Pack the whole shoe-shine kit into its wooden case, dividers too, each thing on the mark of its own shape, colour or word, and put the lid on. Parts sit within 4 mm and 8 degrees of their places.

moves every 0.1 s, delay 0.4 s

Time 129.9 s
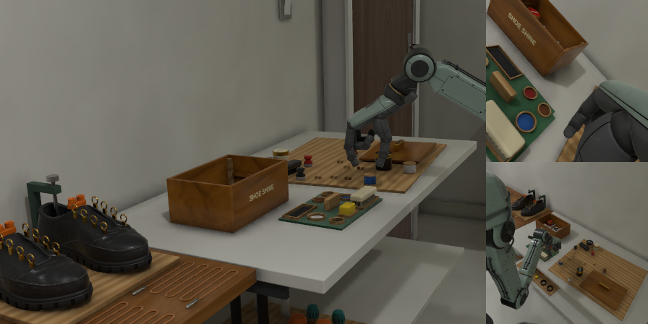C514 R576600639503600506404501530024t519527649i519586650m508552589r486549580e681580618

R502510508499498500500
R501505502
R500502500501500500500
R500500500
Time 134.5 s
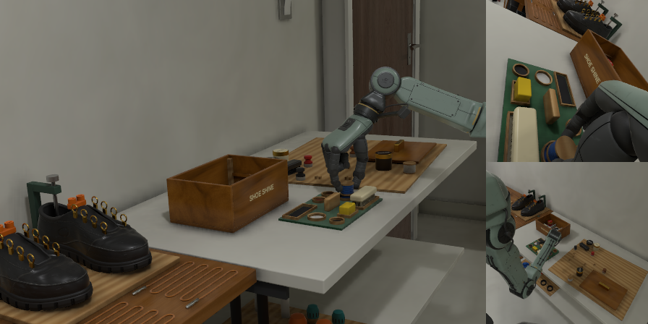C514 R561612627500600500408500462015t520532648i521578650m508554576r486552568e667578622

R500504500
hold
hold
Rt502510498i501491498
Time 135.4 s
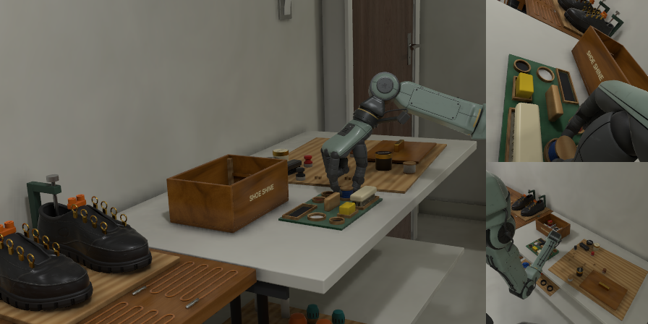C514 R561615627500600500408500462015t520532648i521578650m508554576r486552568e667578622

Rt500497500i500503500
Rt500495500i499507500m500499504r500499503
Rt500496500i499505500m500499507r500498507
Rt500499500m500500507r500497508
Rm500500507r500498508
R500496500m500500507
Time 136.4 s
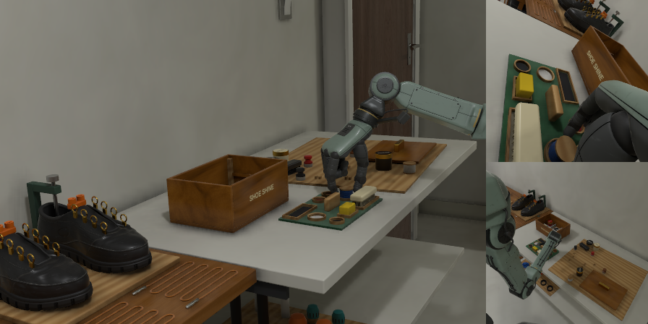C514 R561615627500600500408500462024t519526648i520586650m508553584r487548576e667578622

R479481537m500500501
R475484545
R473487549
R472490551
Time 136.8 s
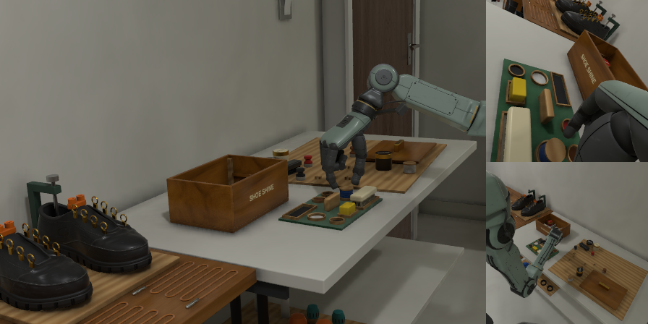C514 R559609630500600500408500462024t520526648i520586650m508552589r487548580e664578623

R472493550
R474499546
R478504539
R486509526
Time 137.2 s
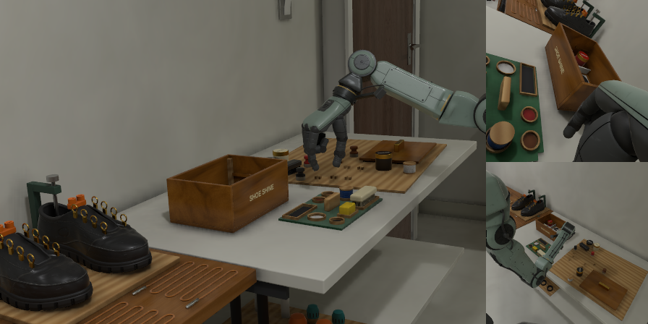C514 R551602646500600500408500462024t520526648i520586650m508552589r487548580e650573633

R493511513501500501500
R498507504
hold
hold
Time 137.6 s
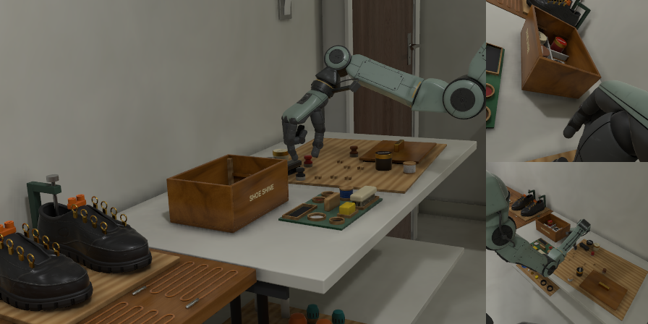C514 R538601669501600499408501462024t520526648i520586650m508552589r487548580e637564645

R500501500
hold
R500501500t500501500i500497500
R500505500
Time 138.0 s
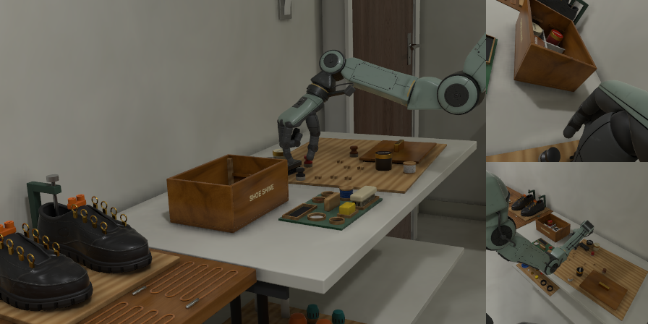C514 R537604673500600500408500462024t520526648i520586650m508552589r487548580e635563647

R500511500t500505500i500493499m500500499r500500499
R500514500t500502500i500499499m500500501r500501500
R500514500t500503500i500496499m500500499r500500499
R500511500t499500500i500502500m500500501r500500501
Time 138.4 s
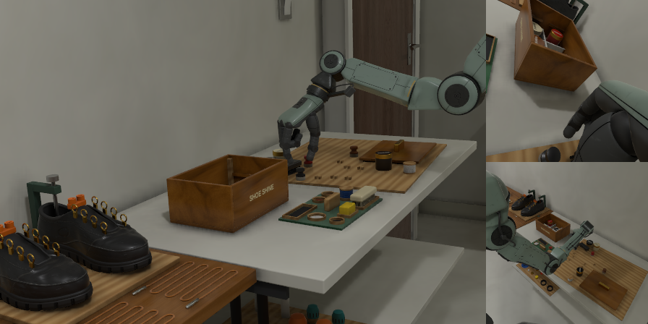C514 R537604673500600500408500462024t520526648i520586650m508552589r487548580e635563646

R500508500t499500500
R500504500
hold
hold
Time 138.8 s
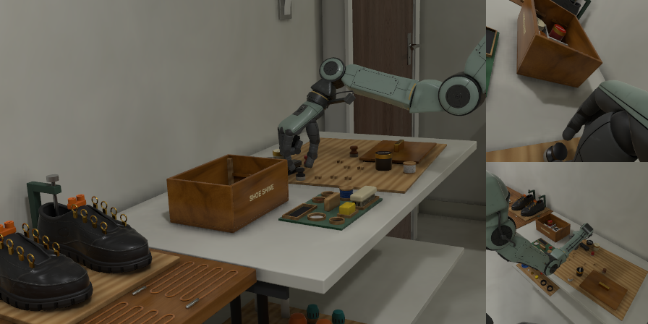C514 R537610673500600500408500462018t520530648i520581649m508552589r486549579e636563646

Rt500501500
Rt501505500i500497500
hold
Rt500504500i500497500
Rt500504500i500497500
Ri500497500
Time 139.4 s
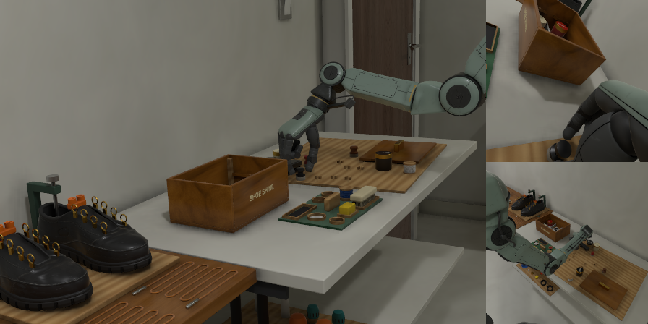C514 R536612673500600500408500462019t519530648i520583650m508552590r487548580e636563646

Rt500503500i500497500
Rt500504500i500496500
Rt500501500i500499500
Rt500504499i500496499m500500498r500500498
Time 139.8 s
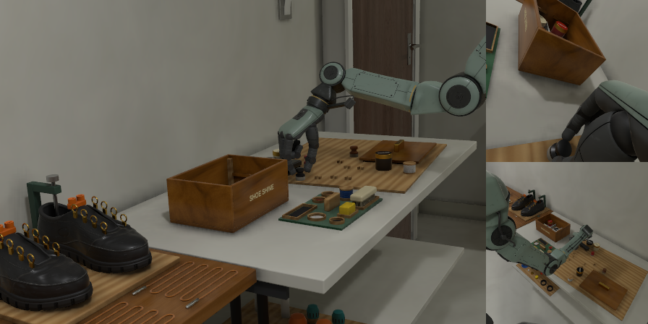C514 R536612673500600500408500462011t520536649i521579650m508552590r487548580e636563646

Rt501508498i501492498m500499496r500500496
Rt501509497i501491497
Rt501510497i502490497m500500496r500500496
R500495499m500500496r500500497
R501490497i501491498m500500496r500500497
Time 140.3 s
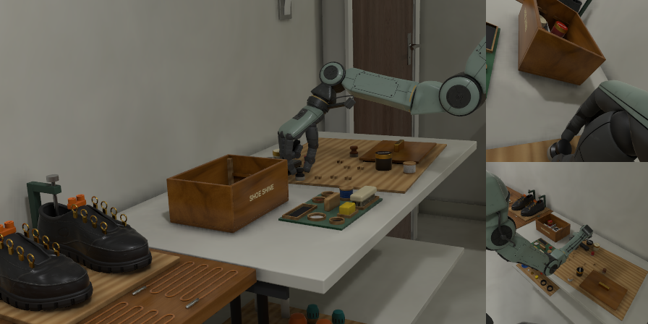C514 R536612673500600500408500462009t520537649i521578650m508552590r487548580e636563646

R503486487m500500496r500500497
R505485473
R507485457m500500496r500501497
R509485446
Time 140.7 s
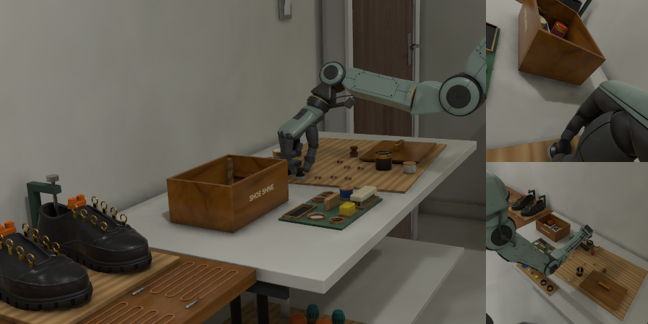C514 R537612673500600500408500462007t520538648i521576649m508552585r487549575e636563646

R510487440m500500497r500501497
R510490439
R510492438m500501498r500501498
R511494438
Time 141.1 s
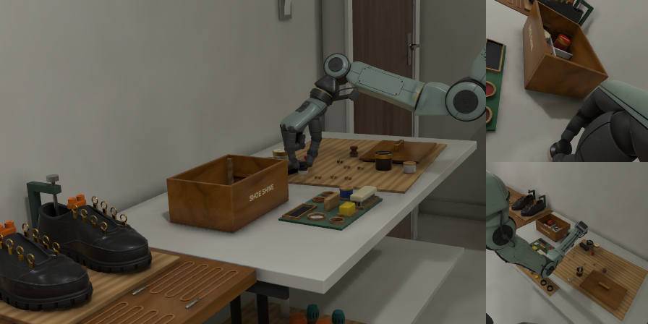C514 R538605661500600500408500462007t519538648i521576650m508552580r487549572e639567640

R511496438
R511499438m500501499r500501499
R510502438
R510507440
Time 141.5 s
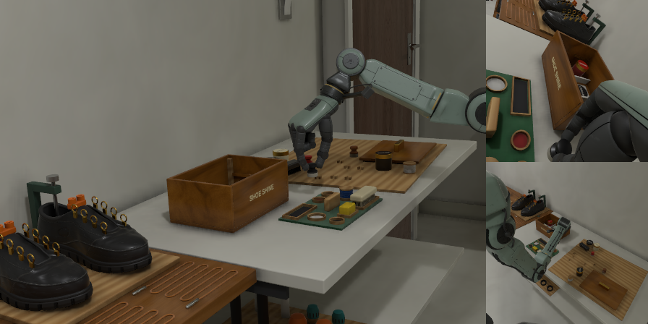C514 R542600634500600501408500462007t519539648i521576650m508552577r487550569e646572628

R509513445
R509519454
R505520471
R502518487
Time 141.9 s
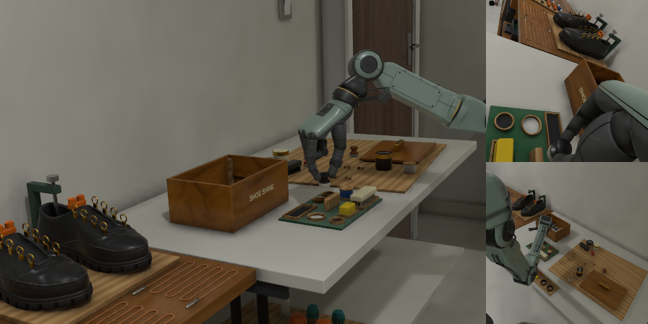C514 R547599606500600501408500462008t519539648i521576650m508554576r486551567e652575619

R501511497
hold
hold
hold
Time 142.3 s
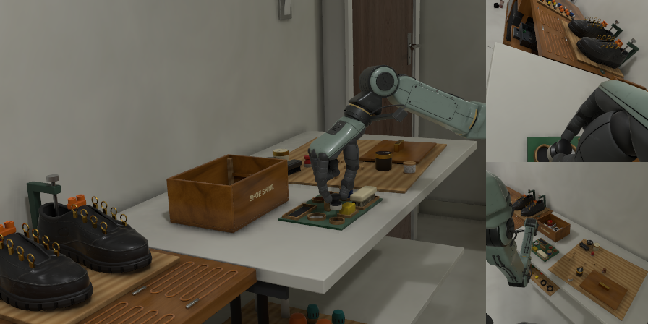C514 R549605587500600501408501462008t519539648i521576650m508554575r486551567e656576614

R499500500499500500500
R499501501
R500503501
R500504500
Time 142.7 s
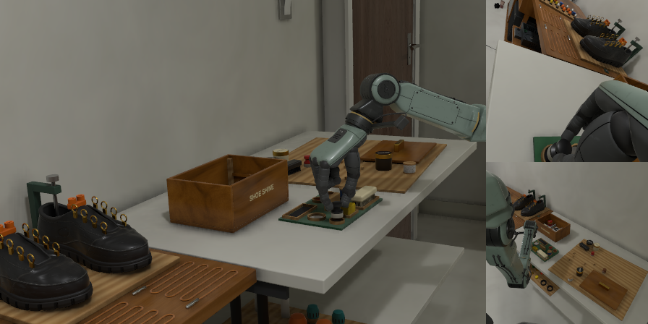C514 R550609586500600500408500462008t519539648i521576650m508554575r486551567e657576614

R500505500
R500505500
R500505500
R500504500
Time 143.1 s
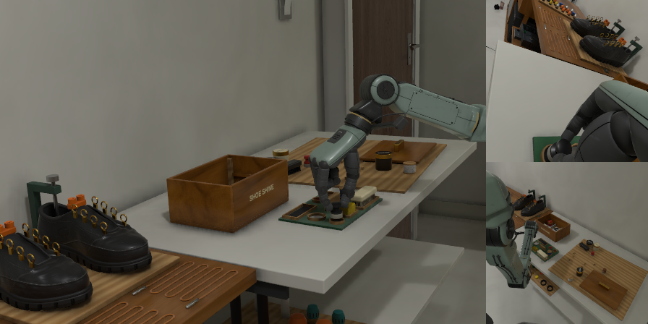C514 R550610586500600499408500462008t519539648i521576650m508554575r486551567e657576614

hold
hold
hold
Rt501505499i501495499
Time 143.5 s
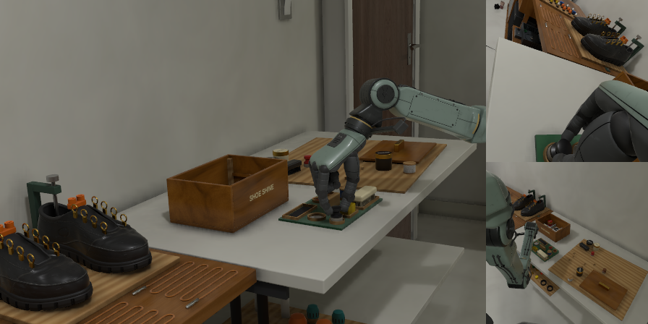C514 R549612586500600499408500462008t519539648i521576650m508554575r486551567e658576614

Rt500499500i500499500
Ri500501500
hold
Rt500499500i500501500
Ri500501500
Rt500495500i499505500m500500501r500500501
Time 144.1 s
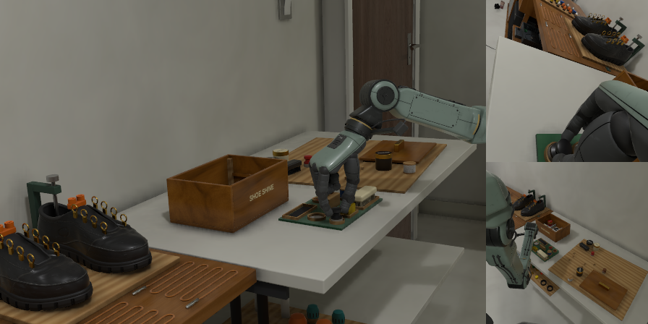C514 R549613586500600499408500462009t519538648i521577650m508554575r486551567e658576614

Rt500494500m500499506r500498506
Rm500498509
Ri500501500m500499510r500499506
R500498500m500498505r500499507
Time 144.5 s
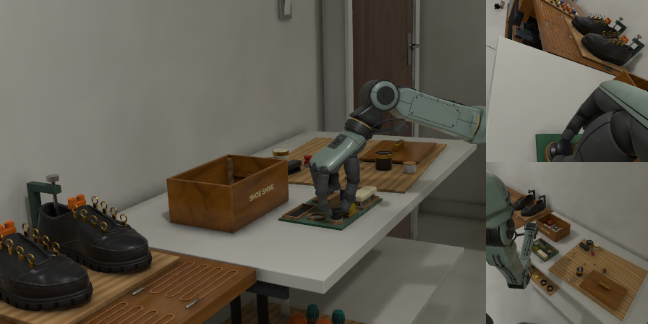C514 R549613586500600499408500462011t519536648i521578650m508554575r486551567e658576614

R501494500m500499504
R500487503m500500503r500499504
R499481509r500500502
R498479522
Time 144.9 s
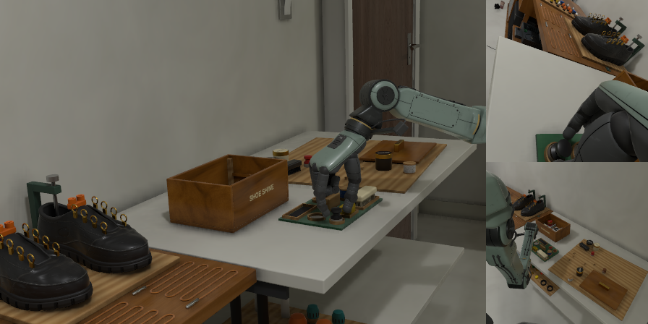C514 R549613586500600499408500462018t519531648i520583650m508552582r487549573e658576614

R497481539m500501501
R497484552
R497488558
R496492559
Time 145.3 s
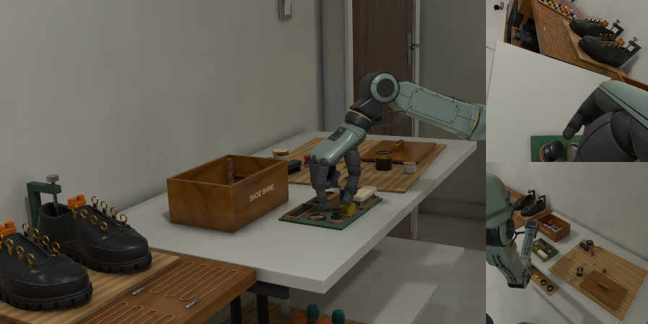C514 R550607587500600499408500462018t519530648i520583650m508551588r487548579e657576614

R496494559
R496495560
R496496560
R496497560
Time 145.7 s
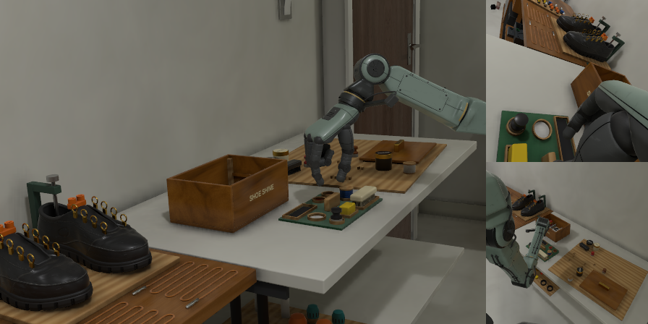C514 R549600608500600499408499462018t519530648i520583650m508552589r487549580e654575620

R496498560501500500500
R496499560
R496500560
R496501560
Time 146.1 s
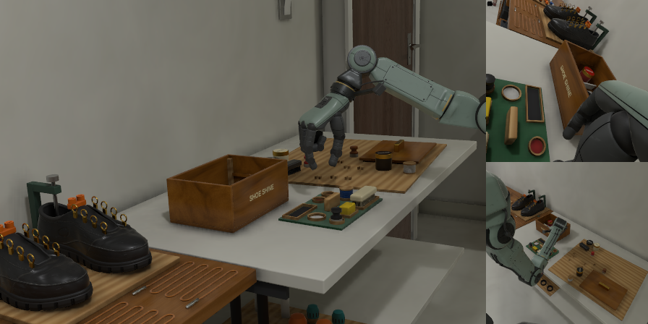C514 R548598635500600499408499461018t519530648i520583650m508552589r487549580e650573628

R496502560
R497503560
R497504559
R496506556
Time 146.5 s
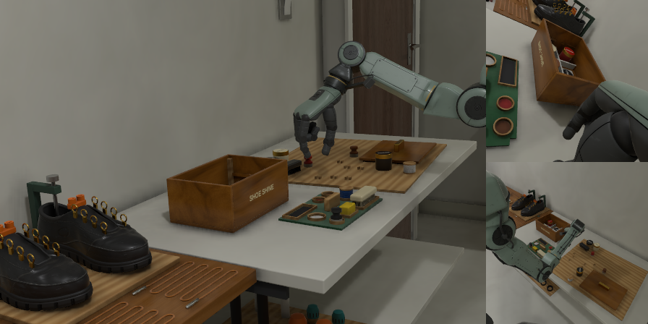C514 R546597662500600499408499461018t519530648i520583650m508552589r487549580e644569640

R496508551
R498510539
R499511523
R499508510
